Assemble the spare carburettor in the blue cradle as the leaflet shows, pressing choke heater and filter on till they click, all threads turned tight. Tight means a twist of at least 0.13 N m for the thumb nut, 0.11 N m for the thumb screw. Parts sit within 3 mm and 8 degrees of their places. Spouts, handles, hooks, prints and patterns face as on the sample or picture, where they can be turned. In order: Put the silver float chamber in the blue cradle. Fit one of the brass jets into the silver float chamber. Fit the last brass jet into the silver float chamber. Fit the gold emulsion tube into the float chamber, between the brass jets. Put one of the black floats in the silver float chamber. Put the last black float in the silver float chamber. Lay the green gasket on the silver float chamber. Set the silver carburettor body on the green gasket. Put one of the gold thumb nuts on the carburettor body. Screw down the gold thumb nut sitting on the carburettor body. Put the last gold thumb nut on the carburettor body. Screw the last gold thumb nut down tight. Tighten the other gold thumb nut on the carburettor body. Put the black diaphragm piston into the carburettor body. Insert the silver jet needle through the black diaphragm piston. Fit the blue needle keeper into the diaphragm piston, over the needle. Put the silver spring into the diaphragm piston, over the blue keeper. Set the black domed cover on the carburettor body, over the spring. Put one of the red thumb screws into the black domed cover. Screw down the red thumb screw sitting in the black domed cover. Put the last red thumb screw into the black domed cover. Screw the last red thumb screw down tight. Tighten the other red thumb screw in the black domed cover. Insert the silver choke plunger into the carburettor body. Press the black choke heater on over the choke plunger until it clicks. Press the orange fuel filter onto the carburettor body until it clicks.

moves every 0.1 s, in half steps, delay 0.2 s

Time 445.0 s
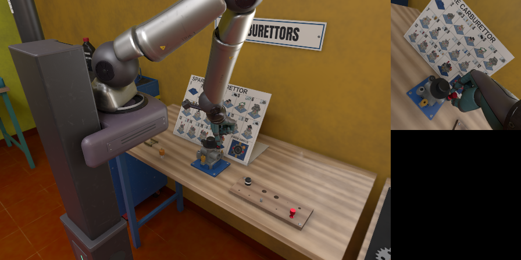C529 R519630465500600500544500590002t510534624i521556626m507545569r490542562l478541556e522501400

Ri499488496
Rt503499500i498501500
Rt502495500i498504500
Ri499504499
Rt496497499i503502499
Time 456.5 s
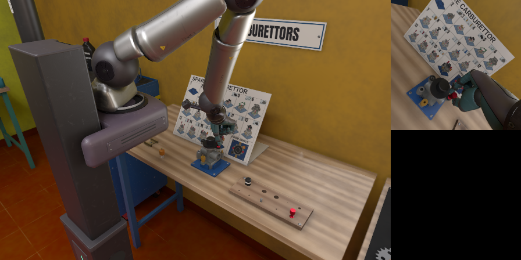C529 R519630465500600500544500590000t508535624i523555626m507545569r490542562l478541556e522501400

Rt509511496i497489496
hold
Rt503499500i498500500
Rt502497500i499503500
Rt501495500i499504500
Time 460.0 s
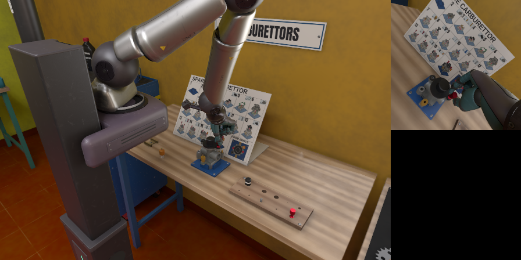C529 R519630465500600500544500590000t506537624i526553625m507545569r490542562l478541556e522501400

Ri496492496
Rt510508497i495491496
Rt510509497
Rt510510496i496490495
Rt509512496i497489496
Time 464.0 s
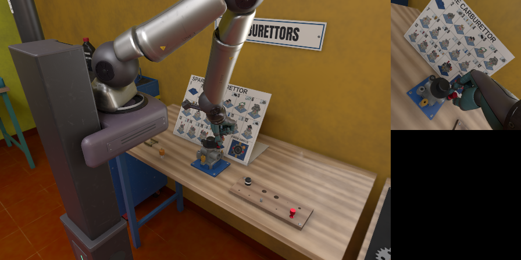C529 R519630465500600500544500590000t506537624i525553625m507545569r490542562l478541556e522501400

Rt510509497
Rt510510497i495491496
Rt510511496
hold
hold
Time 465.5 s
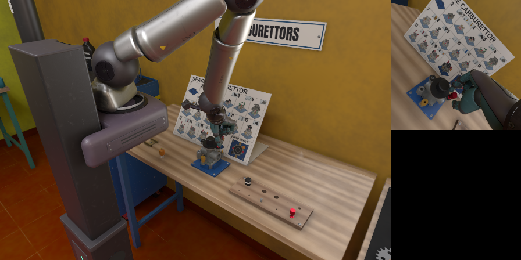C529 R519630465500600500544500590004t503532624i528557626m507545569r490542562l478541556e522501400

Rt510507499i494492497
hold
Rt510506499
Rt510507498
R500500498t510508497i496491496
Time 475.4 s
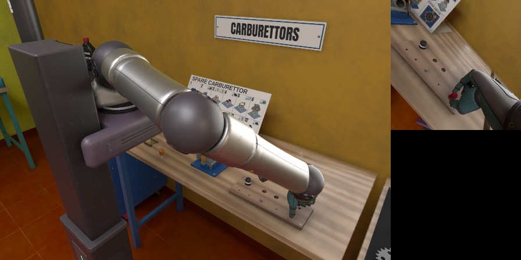C529 R570653398500600500544500590004t515533624i516558625m507544570r490540562l479539556e496548345

hold
Rm500500497r500501497l500501498
R498496500
R498482500m500500497l500501498
R497466503
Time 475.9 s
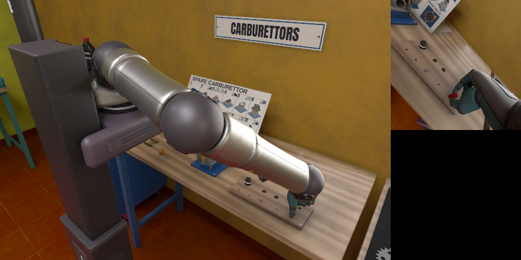C529 R570653398500600500544500590004t515533624i516558625m507544565r490540558l479540553e496548345

R487444515m500501498r499501499l500501499
R476432532
R457428554
R440434574r500502499
R427444587e501418514
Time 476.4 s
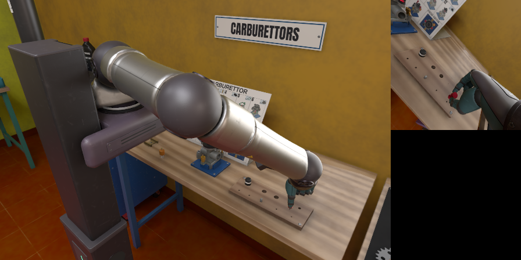C529 R567641403501600500544500590004t515533624i516558625m507545563r490541557l478541551e495536345

R422452595e509420525
R421458597e518420535
R419460597e527416549
R419460599e534414562
R419460597
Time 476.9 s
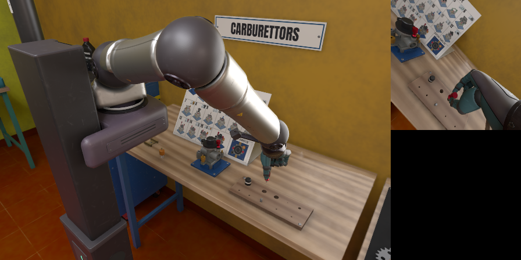C529 R550631423500600500544500590004t515533624i516558625m507545563r490543556l478541551e498517351

R419460597500500502500
R421460597
R421462597
R421462597
R418462595
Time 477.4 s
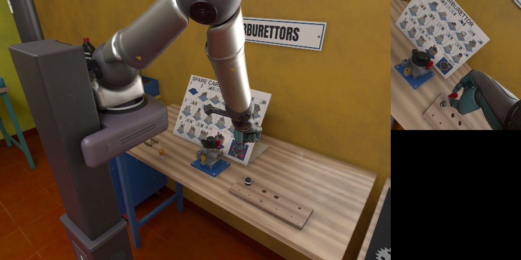C529 R533622444500600500544500590004t515533624i516558625m507545563r490543556l478541551e506498371

R418460595
R418462595
R421466597
R420482595
R425500590
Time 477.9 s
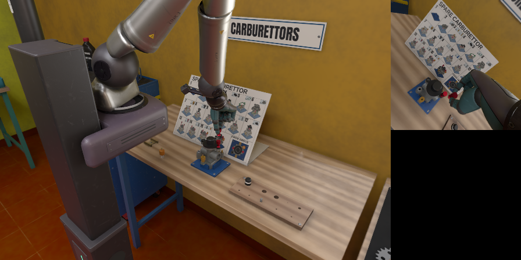C529 R517614463500600500544500590004t515533624i516558625m507545563r490543556l478541551e509485394

R444528563e534526601
R469550535e551554565
R488556511e556566533
R496548501e547558517
R498536498e533544509
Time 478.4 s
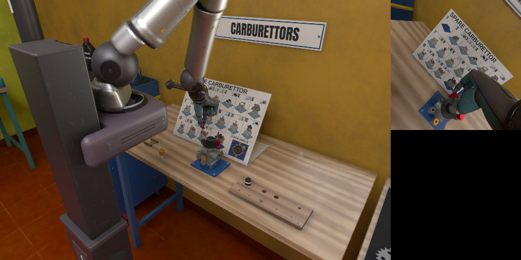C529 R504620478499600500544500590004t515533624i516558625m507545563r490543556l478541551e516488421

R498526498e522532506
R498516498e511520504
Re504508501
hold
hold
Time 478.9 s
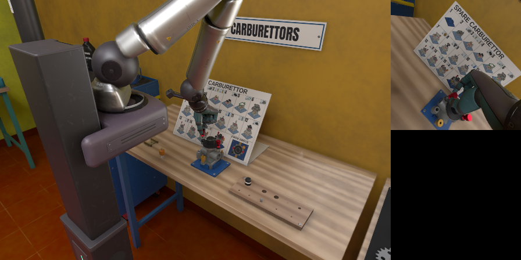C529 R504626478500600500544500590004t515533624i516558625m507545563r490543556l478541551e521495422

hold
hold
R500498498
R499498496
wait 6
R500502498
R500506498
R502508498
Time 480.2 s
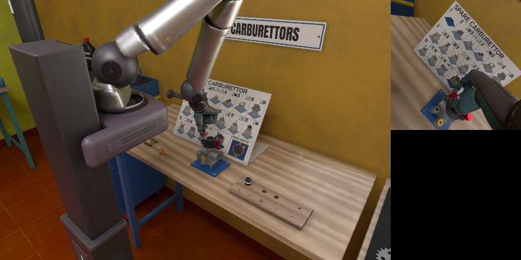C529 R504626478500600500544500590004t515533624i516558625m507545563r490543556l478541551e521495422

R500510498500500498500
R500510498
R498512498
R500512498
R500512498
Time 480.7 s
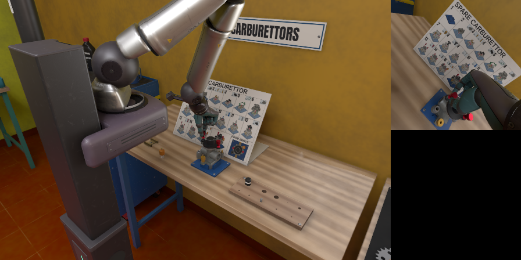C529 R505628478500600500544500590004t515533624i516558625m507545563r490543556l478541551e522498423

R500508498
hold
hold
hold
Rt501505498i501495498m500500501r500500501l500500501
Rt500496500i500504500m500500502r500499502l500499502
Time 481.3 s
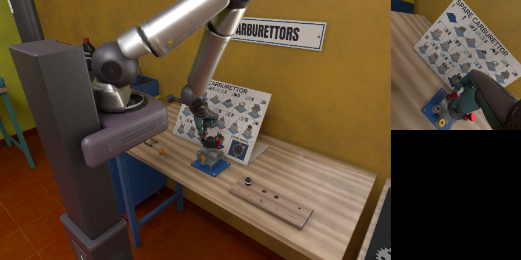C529 R505630478500600500544500590004t515533624i516559625m507545563r490543556l478541551e523500424

Rt498495500i501505500m500500503r500499502
Rt494497500i505503500r500499502l501499502
R498500498t490502500i509499500m500500502r500500502
Rt489505500i511495500m500500502l501500502
Rt493507500i507494500r500500501
Rt500508500i501492499m500500502r500500501
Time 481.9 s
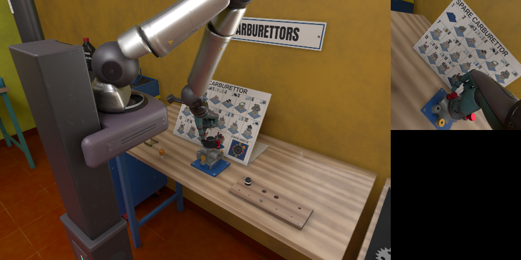C529 R505630478500600500544500590007t506531624i525560625m507545567r490542560l479540554e524500423

Rt506510499i495490498r500500501
Rt509511498i494488496l500500501
Rt510507499i496492497
Rr500500501
Rt510507498i496493497
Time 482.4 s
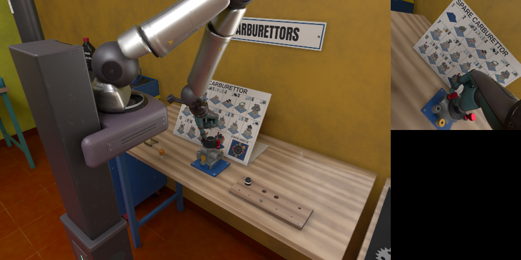C529 R505630478500600500544500590000t506537624i525554625m507545568r490542561l479540556e524500424

Ri495493496
Rt511508497i495492496m500500501
Ri496491496
Rt511511496i497490496
hold
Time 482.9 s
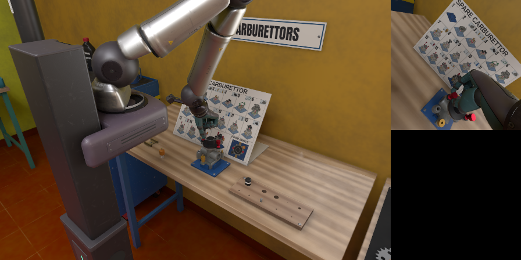C529 R505630478500600500544500590002t510534624i520557625m507545569r490542562l478540556e524500424

hold
Rt503499500i499501500
Rt502496500i498504500
Rt502496500i499505500
Rt497497500i502503500
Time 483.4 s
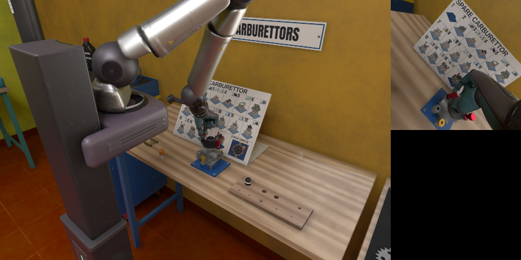C529 R505630478500600500544500590007t516531624i516560625m507545569r490542562l478540556e524500423

Rt491500500i508500500
Rt487504500i511496500
Rt489506500i510494500
Rt497508499i504493499
Rt504510499i497491498
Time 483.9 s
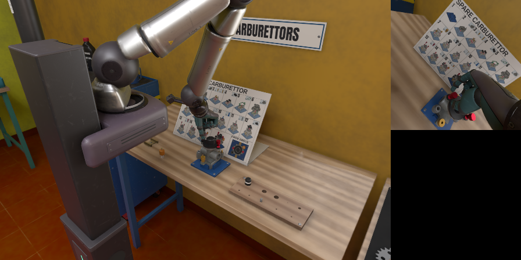C529 R505630478500600500544500590006t504532624i527559625m507545569r490542562l478540556e524500424

Rt509512498i494489497
Rt510507499
Ri496493497
Rt509507498
Rt510508497i496492496
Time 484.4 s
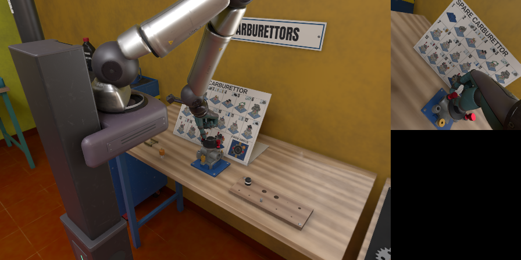C529 R505630478500600500544500590000t506537624i525554625m507545569r490542562l478540556e524500424

Ri496492496
Rt511509497i496491496
hold
Rt510512496i498490496
hold
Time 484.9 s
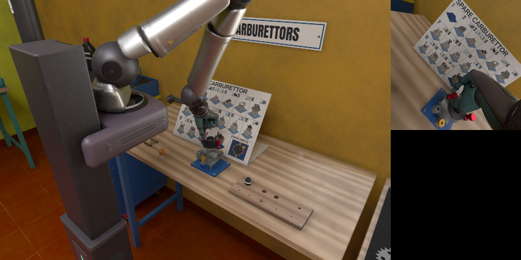C529 R505630478500600500544500590003t512533624i519557625m507545569r490542562l478540556e524500423

Rt503500499i497501500
Rt502497500i498503500
Rt502496500i499505500
Rt499497500i501503500
Rt494499500i506501500
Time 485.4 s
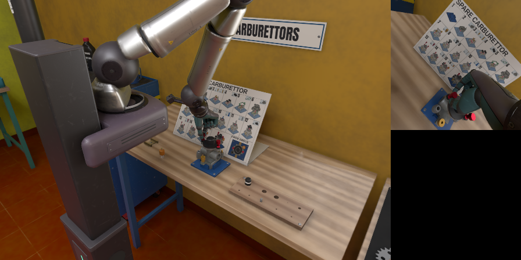C529 R505630478500600500544500590008t516530624i516561625m507545569r490542562l478540556e524500423

Rt489503500i510497500
Rt488506500i511495500
Rt493507499i506494499
Rt501508499i500492498
Rt507510498i495489497
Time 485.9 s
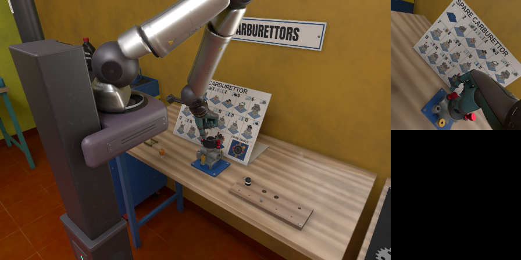C529 R505630478500600500544500590003t503534624i528558625m507545569r490542562l478540556e524500424

Rt509511498i494489496
Rt510507499i496493497
Ri496493497
Rt510507498
Rt510508498i496492497
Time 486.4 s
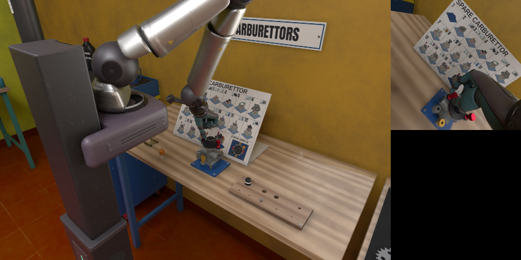C529 R505630478500600500544500590000t506537624i524554625m507545569r490542562l478540556e524500424

Rt510509497i496492496
Rt510510497i496491496
Rt510511496i497490496
Rt509512496
hold
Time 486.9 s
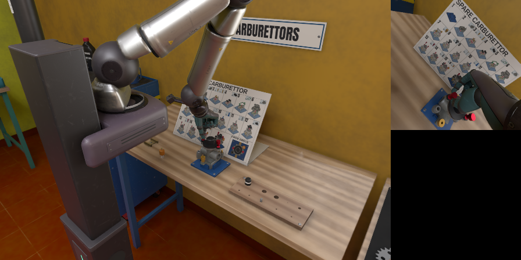C529 R505630478500600500544500590003t512533624i518558625m507545569r490542562l478540556e524500424

Rt503499500i499502500
Rt502496500i499505500
Rt501496499
Rt496497499i503503499
Rt490501500i508499500
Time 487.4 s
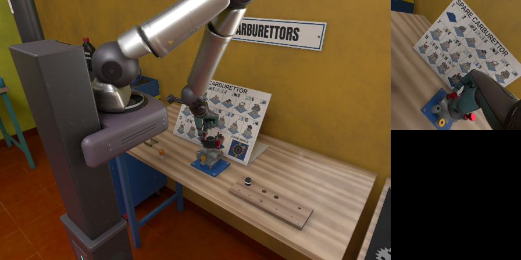C529 R505630478500600500544500590009t516530624i516562625m507545569r490542562l478540556e524500423

Rt487505500i511496500
Rt491507500i509494500
Rt498508499i503493499
Rt505510499i497490498
Rt509511498i494488496
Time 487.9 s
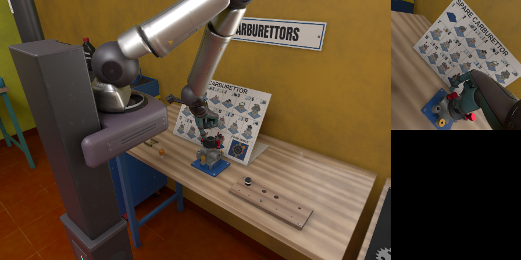C529 R505630478500600500544500590003t503534624i528558625m507545569r490542562l478540556e524500424

Rt510507500i495492498
Rt509506499
Rt510507498
Ri496492496
Rt511508497
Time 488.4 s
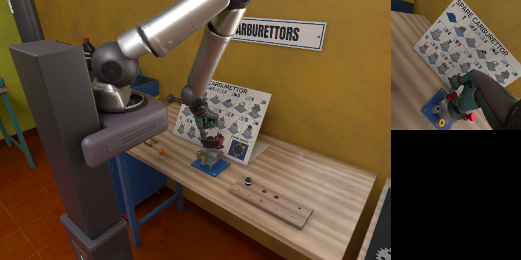C529 R505630478500600500544500590000t507536624i524555625m507545569r490542562l478540556e524500424

Rt511509497i496491496
Rt510511496i496491495
Rt509512496i497490496
Rt508512496
Rt503500500i499501500
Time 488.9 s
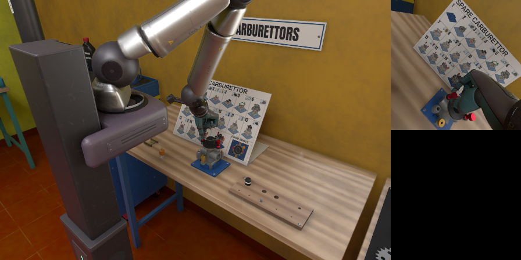C529 R505630478500600500544500590004t513533624i517558625m507545569r490542562l478540556e524500423

Rt502496500i500504500
R498500498t501496500i499505500
Rt498497500i502503500
Rt492500500i506500500
Rt488503500i511496500
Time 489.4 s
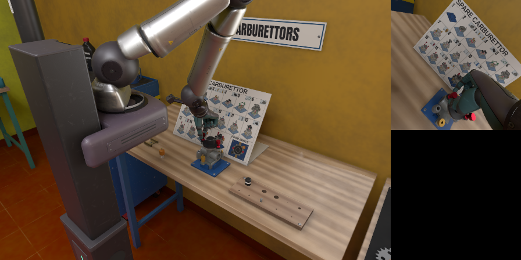C529 R505630478500600500544500590010t516529624i516563625m507545569r490542562l478540556e524500423

Rt489506500i511494500
Rt495507499i506494499
Rt502509499i498492498
Rt508511498i494489497
Rt509510498i494489496
